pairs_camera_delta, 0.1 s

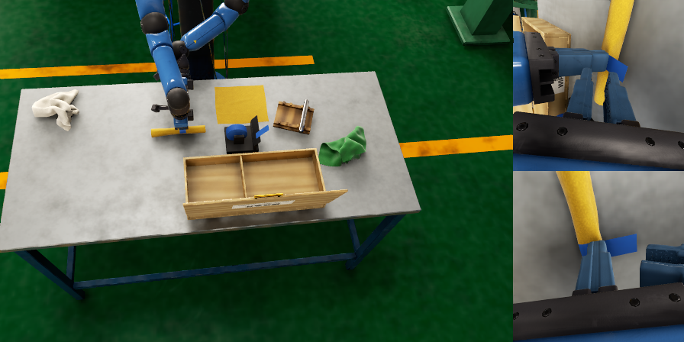R -287 -173 1687, -9 32 94, -10 -94 31, 0. L -284 -233 1680, 4 99 16, -12 -15 98, 18. Base. Camera 2312, 8 -48 -88

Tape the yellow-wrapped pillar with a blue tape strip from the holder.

R: position x=+0 y=+6 z=+1 rotation rx=+0.2 ry=+0.0 rz=+0.0 | L: position x=+0 y=+1 z=+0 rotation rx=+0.0 ry=-0.1 rz=+0.0 | base forward=+0 left=+0 turn_left=+0.0
